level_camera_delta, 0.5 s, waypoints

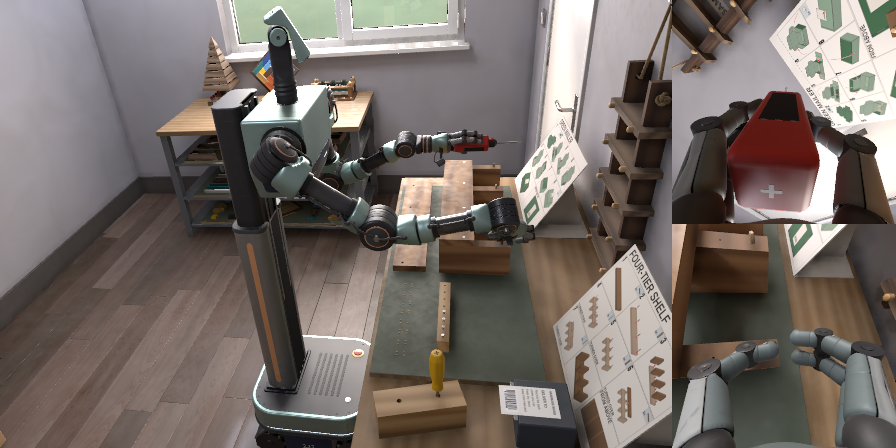R 425 852 1280, 32 72 62, 94 -18 -27, 11, tips 0 -14 128, 12 14 130, -12 15 131. L 399 696 1626, 98 -2 -22, 15 76 63, 35, tips 0 25 144, 12 -28 147, -12 -27 147. Base. Camera 1784, -5 51 86, 100 10 0

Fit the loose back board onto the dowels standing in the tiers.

R502494499499500499507t500494507i500500500m500500500 L505502497500500501485t500466483i500529490m500526492 B500500500
